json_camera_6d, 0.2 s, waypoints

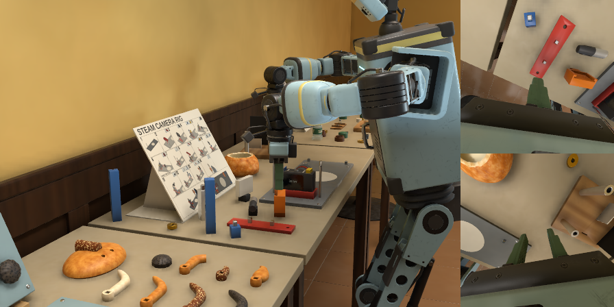R 178 -106 2145, 0 98 22, -44 -20 88, 40. L 129 83 1404, 2 97 23, 12 -23 97, 0. Base. Camera 1376, -2 -97 -22
{"right": {"position": [0.178, -0.106, 2.145], "rotation": [-0.900, 0.099, -0.424, -0.436, -0.198, 0.878], "gripper": 0.040}, "left": {"position": [0.129, 0.083, 1.404], "rotation": [-0.993, -0.012, 0.116, 0.115, -0.229, 0.967], "gripper": 0.000}, "base": [0.000, 0.000, 0.000]}

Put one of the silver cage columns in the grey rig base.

{"right": {"position": [0.153, -0.116, 2.169], "rotation": [-0.997, -0.015, 0.080, 0.081, -0.218, 0.973], "gripper": 0.040}, "left": {"position": [0.129, 0.082, 1.404], "rotation": [-0.993, -0.012, 0.115, 0.115, -0.229, 0.967], "gripper": 0.000}, "base": [0.000, 0.000, 0.000]}
